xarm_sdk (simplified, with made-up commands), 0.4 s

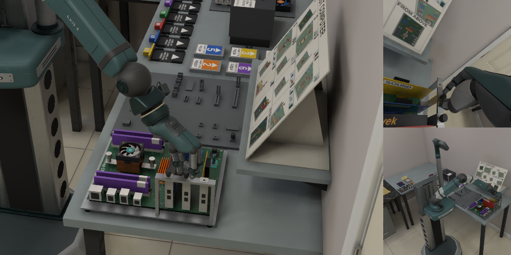R 374 643 151, 4 8 -100, 46 88 9, 7, tips 16 31 125, 17 62 126, 6 45 69. Base. Camera 1377 802 1040, -79 -12 -60, -16 99 2
arm.set_servo_cartesian([374.0, 643.0, 150.7, 174.9, -0.1, 152.7])
arm.set_gripper_position(65)
arm.move_thumb(15.8, 31.4, 125.0)
arm.move_index(16.8, 62.3, 125.7)
arm.move_middle(6.4, 45.3, 69.4)
base.move(0.0, 0.0, 0.0)

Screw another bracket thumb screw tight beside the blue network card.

arm.set_servo_cartesian([374.1, 642.9, 150.8, 174.9, -0.2, 152.8])
arm.set_gripper_position(0)
arm.move_thumb(6.0, 41.1, 124.2)
arm.move_index(25.4, 52.9, 124.8)
arm.move_middle(6.4, 45.2, 68.5)
